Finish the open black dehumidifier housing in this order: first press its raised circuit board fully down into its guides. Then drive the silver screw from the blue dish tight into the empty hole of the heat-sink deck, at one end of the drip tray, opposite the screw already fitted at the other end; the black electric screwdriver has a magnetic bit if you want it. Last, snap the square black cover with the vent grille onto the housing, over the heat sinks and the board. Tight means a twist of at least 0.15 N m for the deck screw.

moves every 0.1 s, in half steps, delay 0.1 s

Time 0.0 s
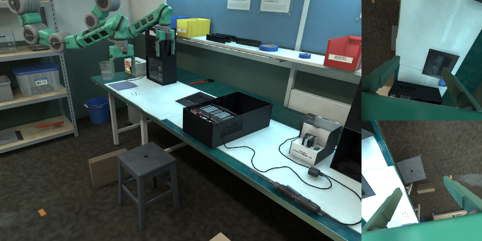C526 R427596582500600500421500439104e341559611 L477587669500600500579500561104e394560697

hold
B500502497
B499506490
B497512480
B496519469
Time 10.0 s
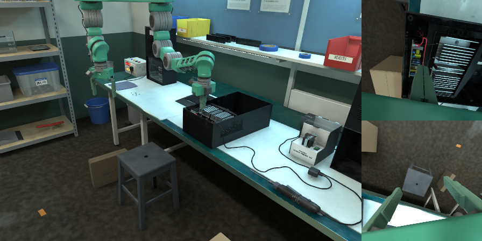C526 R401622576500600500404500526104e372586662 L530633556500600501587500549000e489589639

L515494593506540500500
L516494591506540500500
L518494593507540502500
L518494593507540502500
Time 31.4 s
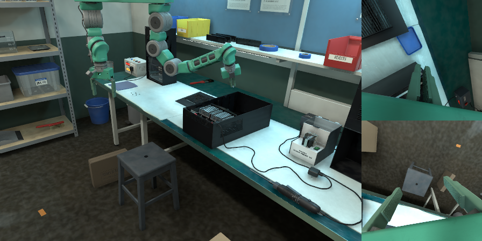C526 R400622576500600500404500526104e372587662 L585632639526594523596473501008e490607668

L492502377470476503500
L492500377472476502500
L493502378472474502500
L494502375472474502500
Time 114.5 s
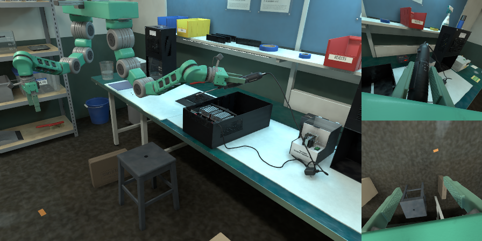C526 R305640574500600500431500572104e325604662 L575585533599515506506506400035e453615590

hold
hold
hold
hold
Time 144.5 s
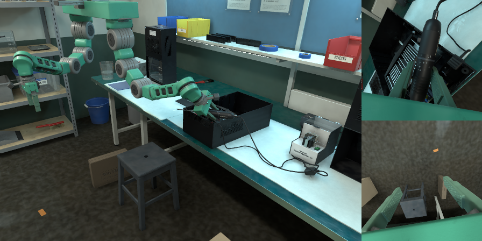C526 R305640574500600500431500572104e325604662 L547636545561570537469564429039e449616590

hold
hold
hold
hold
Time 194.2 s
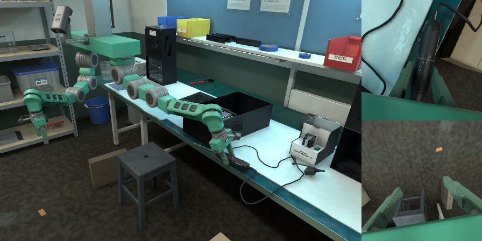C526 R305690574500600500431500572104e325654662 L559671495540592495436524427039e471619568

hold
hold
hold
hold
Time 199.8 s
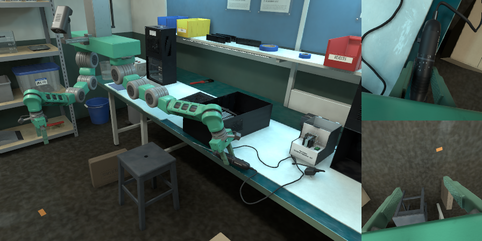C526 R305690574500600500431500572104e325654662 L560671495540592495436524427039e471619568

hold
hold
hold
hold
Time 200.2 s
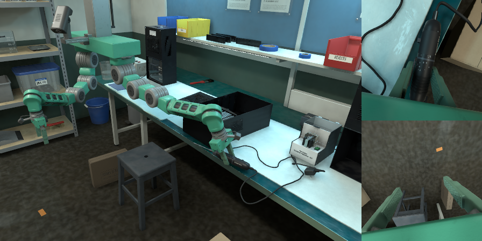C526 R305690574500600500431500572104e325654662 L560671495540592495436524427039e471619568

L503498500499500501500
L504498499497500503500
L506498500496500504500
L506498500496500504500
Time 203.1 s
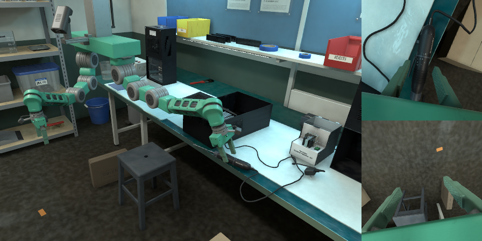C526 R305690573500600500431500572104e325654662 L558664495539592491435520427053e471621569

L433476521497508473500
L425486528497510467500
L422488534497510465500
L423488544497510462500
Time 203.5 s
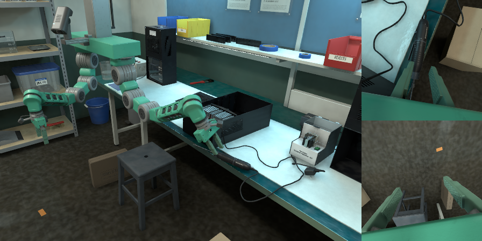C526 R305690574500600500431500572104e325654662 L545660499554583486435530430036e459644574

L427494557496510460500
L431500567496510460500
L435502574496510460500
L438500574496510460500
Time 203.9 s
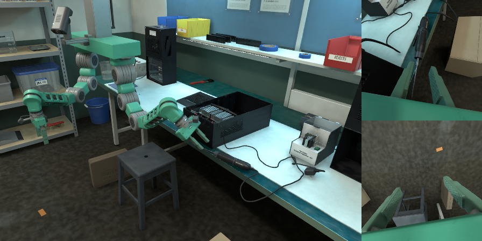C526 R305690574500600500431500572104e325654662 L531659510572566479440544433036e443665588

L438500571497512462500
L455504561497510467500
L484514542498506477500
L508518523499502487500
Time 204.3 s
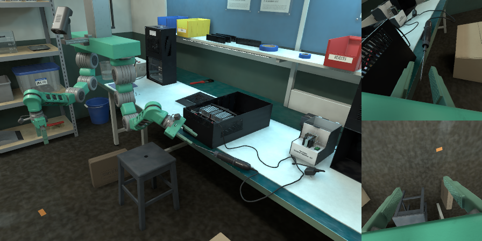C526 R305690574499600500431500572104e325654662 L521659523584547472447556436036e428678608

hold
hold
Le503512497
hold
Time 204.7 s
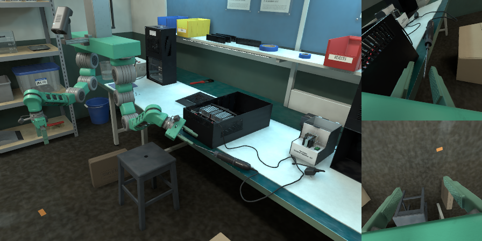C526 R305690574500600500431500572104e325654662 L522661524585544471449557436036e425680613

hold
hold
L509508495500500500479
L513518491
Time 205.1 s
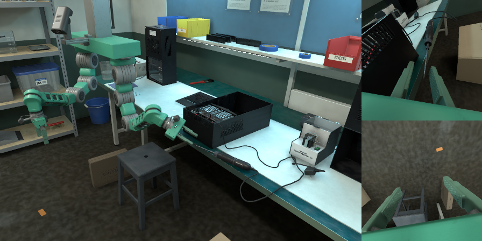C526 R305690574500600500431500572104e325654662 L522661525585544471449557436036e426680613

L519524488
L519524488499500499500
L516520491
L513516493
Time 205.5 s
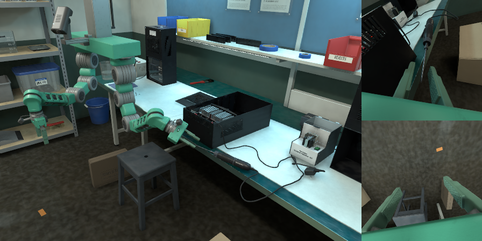C526 R305690574500600500431500572104e325654662 L526665522586543471449557436028e426680612

L513512496
L513512496
L509508498
hold
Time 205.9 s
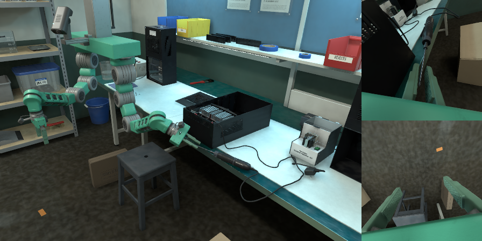C526 R305690574500600500431500572104e325654662 L528668521586543471449557435015e427681611

L500500500
L500500500500500500485
hold
hold
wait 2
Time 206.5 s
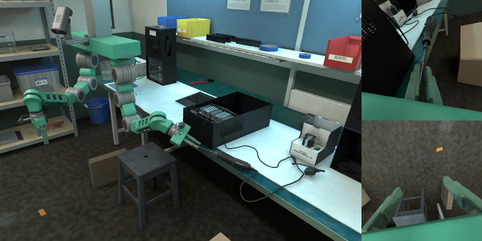C526 R305690574500600500431500572104e325654662 L528668521586543471450557435007e427681611

hold
hold
hold
hold
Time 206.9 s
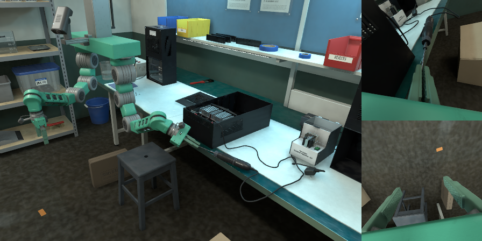C526 R305690574500600500431500572104e325654662 L528668521585543471449557436004e427681611

hold
L515500484500500500500
L530500467
L543500452500502500500
L549498447
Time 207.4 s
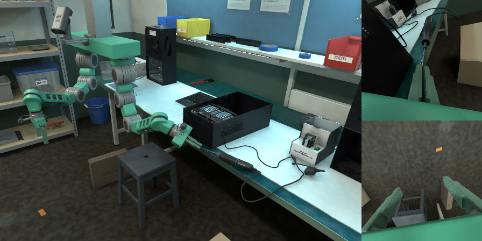C526 R305690574499600500431500572104e325654662 L531668518585543471449557436004e429680609

L547498448500504500500
L546500452
L544500454499504499500
L544500451
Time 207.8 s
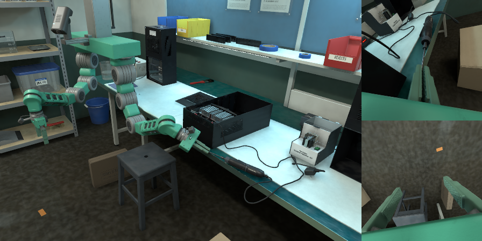C526 R305690574500600500431500572104e325654662 L541668508585544470448558437004e436676600

L546500452499504499500
L546498455500504500500
L544498459499506501500
L544500462500506500500
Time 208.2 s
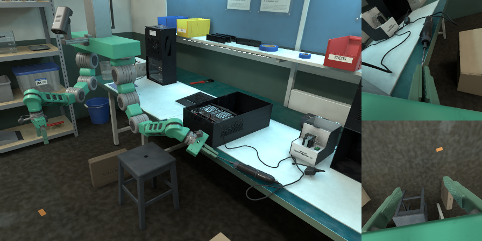C526 R305690574500600500431500572104e325654662 L549668499584544468447558438004e442672592

L541500468499506499500
L536500472500504500500
L523500481
L510498490500502500500
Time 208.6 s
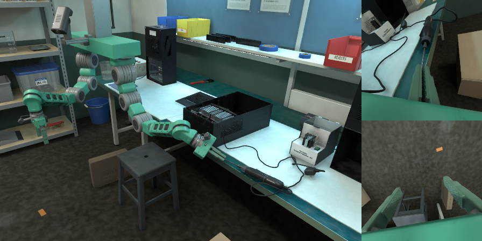C526 R305690574500600500431500572104e325654662 L556668493583544465445557440004e447667588

L499500496
L495500494499504499500
L490500493
L488500490500506500500
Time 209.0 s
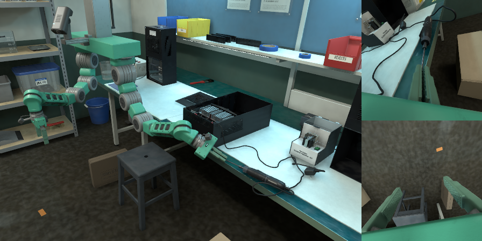C526 R305690574500600500431500572104e325654662 L557668492583543464444557440004e448666587

L486500491500506500500
L486500491500508500500
hold
hold
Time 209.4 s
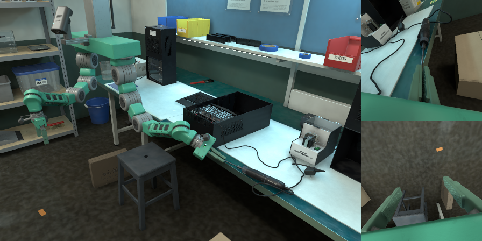C526 R305690574500600500431500572104e325654662 L555668491582542462443557441004e447667587

L497500497
hold
hold
L497500497501502501534
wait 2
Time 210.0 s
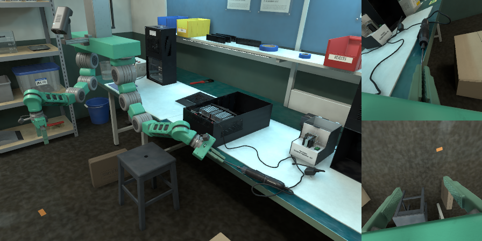C526 R305690574500600500431500572104e325654662 L554668491582542462443558441004e447667587

hold
hold
L501500501
hold
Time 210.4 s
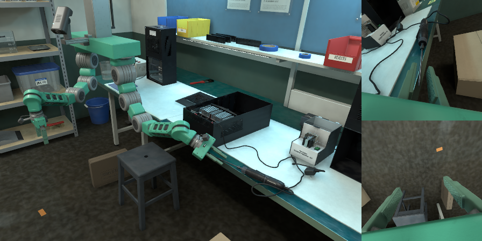C526 R305690574500600500431500572104e325654662 L554668490582543462443558442028e447667587

hold
hold
hold
L506500495498498504500
L516500488495492507500
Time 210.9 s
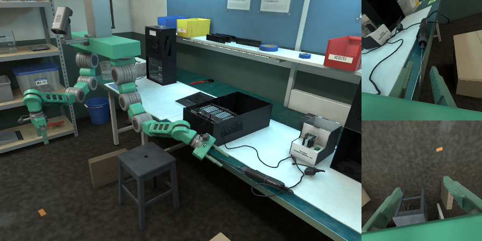C526 R305690574500600500431500572104e325654662 L554668491582543462442557442040e447667587

L526498481492486512500
L529500478491486517500
L528500480489488518500
L525502480487494518500
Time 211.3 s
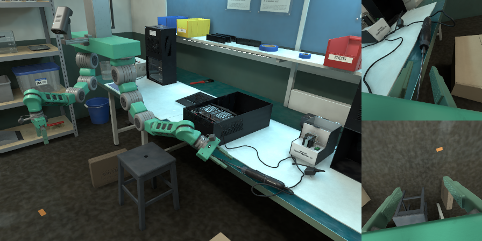C526 R305690574500600500431500572104e325654662 L559668487581548466443549435040e451662582

L522504482487496518500
L521502481485498519500
L521502481485498519500
L521500478485500519500
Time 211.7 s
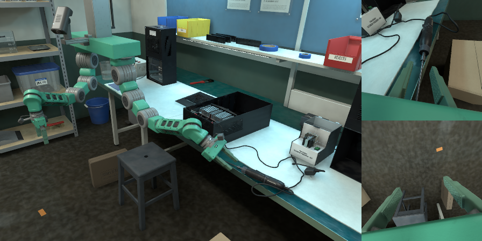C526 R305690574500600500431500572104e325654662 L563668483575555463439535429040e457655578

L521500481485500519500
L521500481485500519500
L519502482487498518500
L519500482488498517500
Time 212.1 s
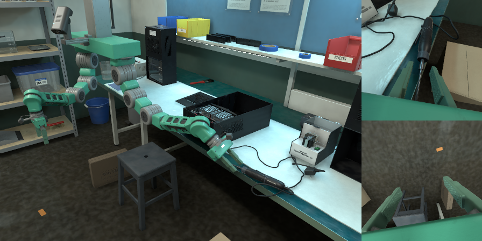C526 R305690574500600500431500572104e325654662 L567668479568560458436520426040e462649576

L512500486491500511500
L506498492494500505500
hold
L499502501
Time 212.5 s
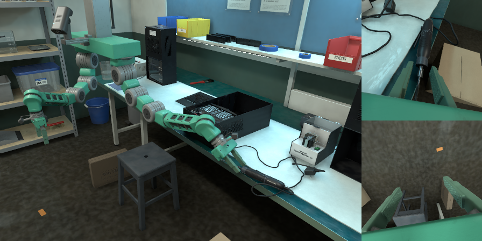C526 R305690574500600500431500572104e325654662 L570668477564562455436512424040e465644574

hold
L501498499
L512498492499500501500
L519500485496500504500
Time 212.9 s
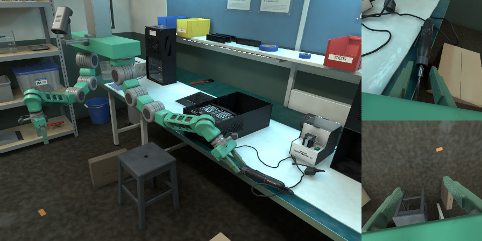C526 R305690574500600500431500572104e325654662 L570668477564562455436512424040e465644574

L526500481494500505500
L525500483497500506500
L517500489
L506500495499500501500
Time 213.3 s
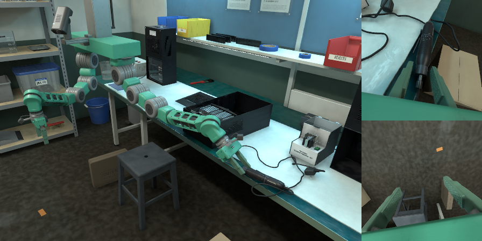C526 R305690574500600500431500572104e325654662 L574669474562563453435508424040e469636572

hold
L499502501500500500460
hold
L500498500
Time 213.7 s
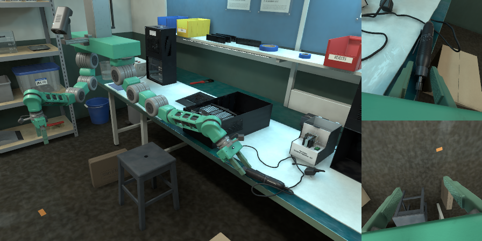C526 R305690574500600500431500572104e325654662 L575669474562563453435507424040e470634571

hold
hold
hold
hold
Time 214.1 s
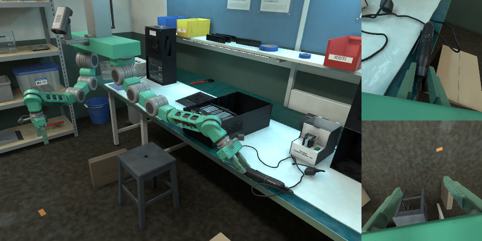C526 R305690574500600500431500572104e325654662 L575669473562563453435507424026e470634571

hold
hold
hold
L497500503506500495500
L493500507513498488500
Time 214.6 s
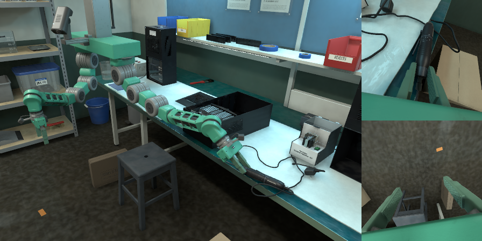C526 R305690574500600500431500572104e325654662 L575669473562563453435507424026e470634571

L490500510518498484500
L488500511519498482500
L491500511522498482500
L491502511522496482500
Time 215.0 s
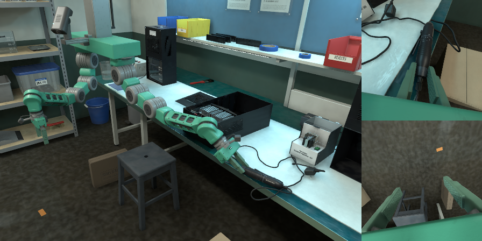C526 R305690574500600500431500572104e325654662 L573668475568561460438521425026e467636570

L491502511522496482500
L488502511522498482500
L487502512523498484500
L487502512522498482500
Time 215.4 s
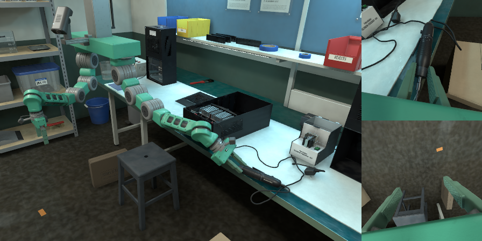C526 R305690573500600500431500572104e325654662 L572668477576558471443539428026e464638569

L487502512520496484500
L490502512520498484500
L488502511522498485500
L488502511523498484500
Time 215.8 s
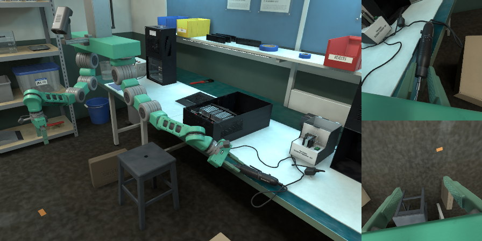C526 R305690574500600500431500572104e325654662 L570668479583552480449555433026e461640567

L488502511523496484500
L488500511523496484500
L488500511522496485500
L490500512522498485500
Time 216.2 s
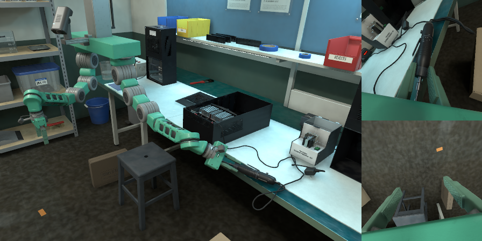C526 R305690574500600500431500572104e325654662 L568668480589545490458570442026e458640566

L488498511522498485500
L488498511523496484500
L490498512523496484500
L491498511523498484500
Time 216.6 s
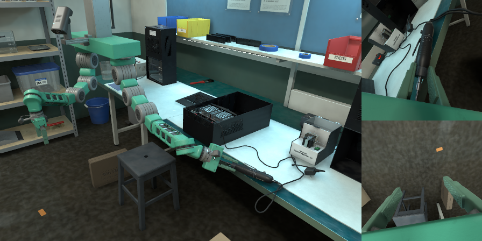C526 R305690574500600500431500572104e325654662 L565668482593536497467582453026e456641564

L492500512522498485500
L491500514522498485500
L491500514522498485500
L491500514523500484500
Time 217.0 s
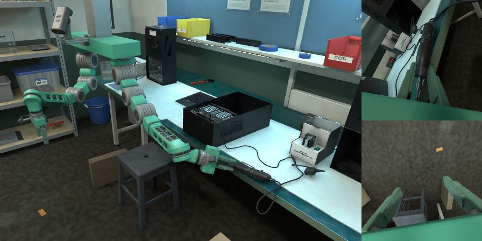C526 R305690574500600500431500572104e325654662 L564667484596526503476591465026e455642564

L494500514520500487500
L494500511519498491500
L497500508512498495500
hold
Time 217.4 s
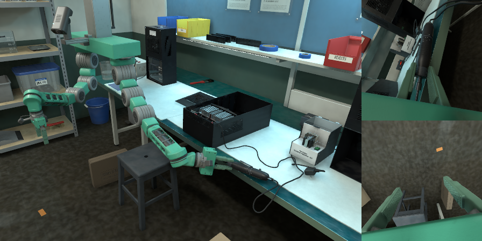C526 R305690574500600500431500572104e325654662 L562667486598517505485596478026e453645564

hold
hold
L496500504507498496500
L491500508513496491500
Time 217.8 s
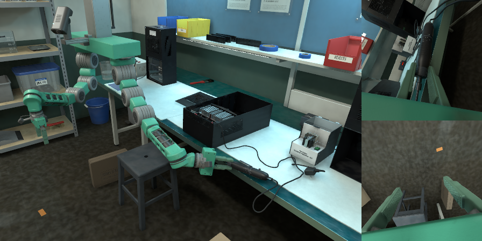C526 R305690574500600500431500572104e325654662 L562667487599515506486597480026e453645564

L487500509517496489500
L487500509517496489500
L487498509519496488500
L488498511519496488500
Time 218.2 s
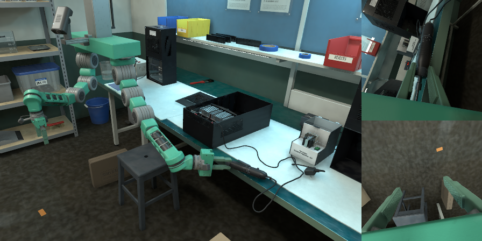C526 R305690574500600500431500572104e325654662 L561667488599508508493599490026e452645564

L490498510517496489500
L491498508514496492510
L496498504509498495509
hold
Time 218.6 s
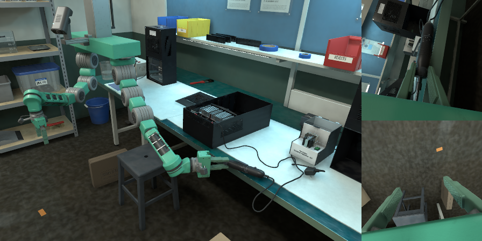C526 R305690574500600500431500572104e325654662 L558666489599499511501600501026e451645564

hold
hold
hold
hold
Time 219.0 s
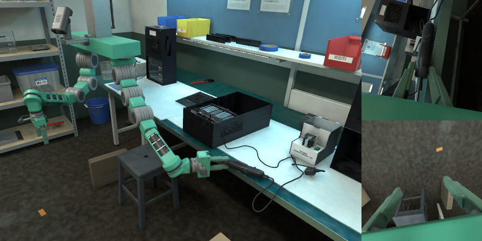C526 R305690574500600500431500572104e325654662 L558666490599498511502600503035e451646564

hold
hold
L485502511496500504500
L472502520488502508500
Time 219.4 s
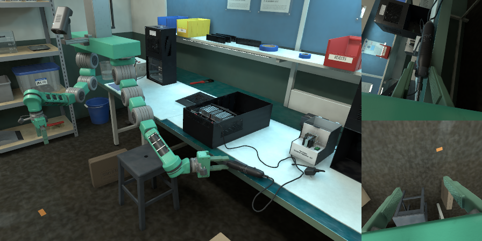C526 R305690574500600500431500572104e325654662 L558666490599498511502600503035e451645563

L462504527484502512500
L464504525483502511500
L471500519478502512500
L477500513475504515500
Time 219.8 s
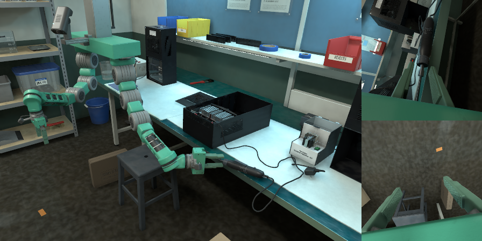C526 R305690574499600500431500572104e325654662 L552667494599505510495600494035e446657571

L481500512472504517500
L480504513472502517500
L478504515472502517500
L478502512472502517500
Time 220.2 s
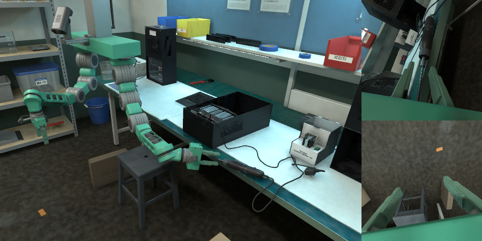C526 R305690574500600500431500572104e325654662 L548667497598517505484596477035e443663577

L478500512471504516500
L478502512471504516485
L481504512472504517500
L483502511472502517500
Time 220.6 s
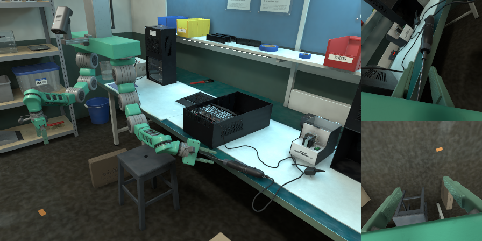C526 R305690574500600500431500572104e325654662 L544667499596527500475589461035e440667583

L483502511471502516500
L481502509470502514500
L481502509471504516500
L483502511471504516500
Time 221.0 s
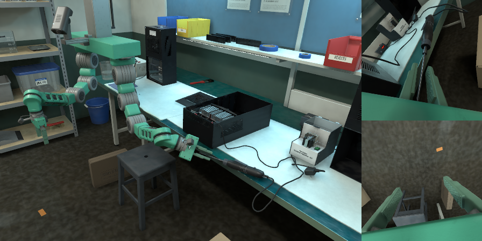C526 R305690574500600500431500572104e325654662 L540668501592538490464575444020e438670587

L483500511471504516500
L484502509473502515500
L487498507475502512500
L488500505481502509500
